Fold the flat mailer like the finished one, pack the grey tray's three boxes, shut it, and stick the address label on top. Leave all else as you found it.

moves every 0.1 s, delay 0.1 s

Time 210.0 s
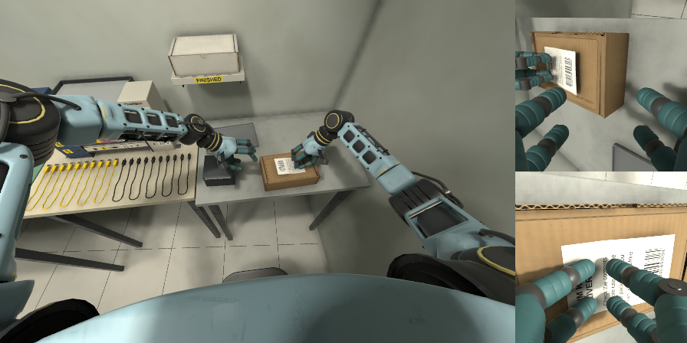C557 R542646354458591494411458484008t519487632i519512631m481513631r481488631e591591286 L491630345563577511424564487057t519537631i519464631m481463631r481537631e419540292 E493557

Rt500494501
Rr500480504
R501503498
R501495498498501500500
R499489497t500495502
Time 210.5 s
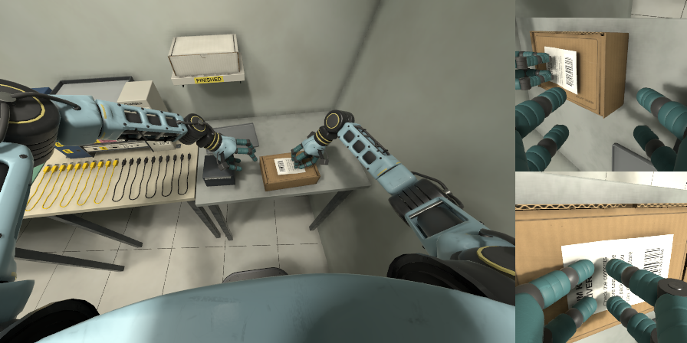C557 R542646353458591494411458484010t518485631i519512631m481513631r481487631e591591285 L491630345563577511424564487057t519537631i519464631m481463631r481537631e419540292 E493557

R496484496499501500500t500497501r500481504
R487484495t500503500
R474488493t500505499r500493501
R468495493t500505499r500511498
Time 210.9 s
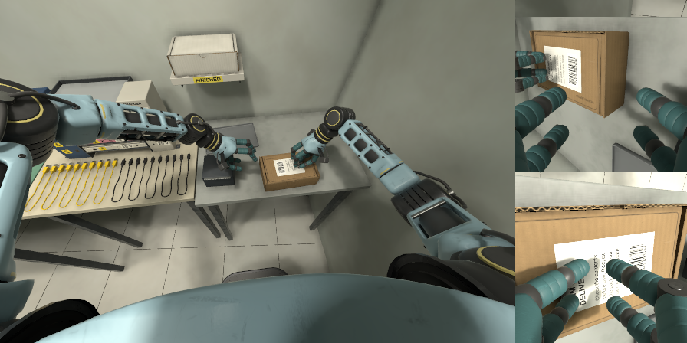C557 R537642352458591493411458485010t518486632i519512631m481513631r481470635e591590285 L491630344563577511424564487057t519537631i519464631m481463631r481537631e419540291 E493557

R472503494t500503499r500517497
R481509496r500516496
R490512498r500510497
R496513498
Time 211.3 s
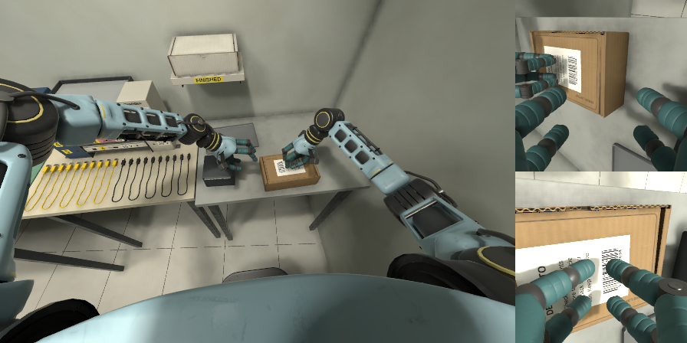C557 R532644351458591493411458485008t518488631i519512631m481513631r481486632e588592285 L491630344563577511424564487057t519537631i519464631m481463631r481537631e419540291 E493557

R499512498
R500509498
hold
R499500499
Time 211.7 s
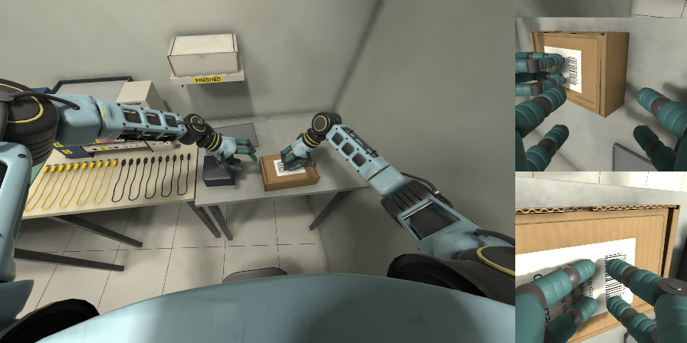C557 R531646351458591493411458485008t518488631i519512631m481513631r481489630e587592285 L491630345563577511424564487057t519537631i519464631m481463631r481537631e419540291 E493557

R499494499
R497488499r500498501
R494483498
R485483496
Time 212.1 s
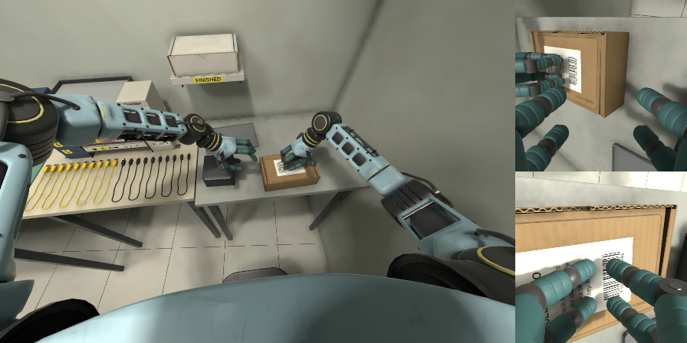C557 R531644351458591493411458485008t518488631i519512631m481513631r481488631e587592285 L491630344563577511424564487057t519537631i519464631m481463631r481537631e419540291 E493557

R474488494
R469495494
R473503495
R482509497
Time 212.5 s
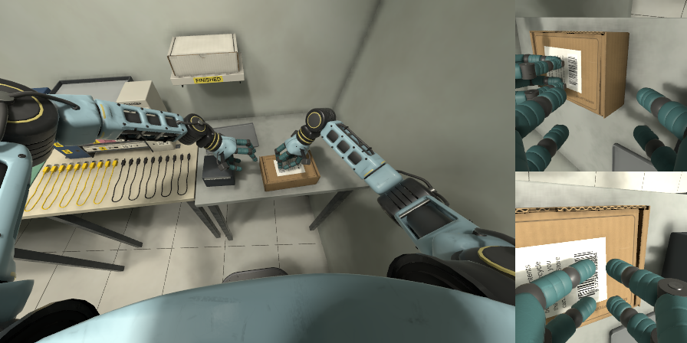C557 R523642349458591493411458485008t518488631i519512631m481513631r481488631e584593286 L491630345563577511424564487057t519537631i519464631m481463631r481537631e419540291 E493557

R491512498
R496513498
R499512498
R500509498
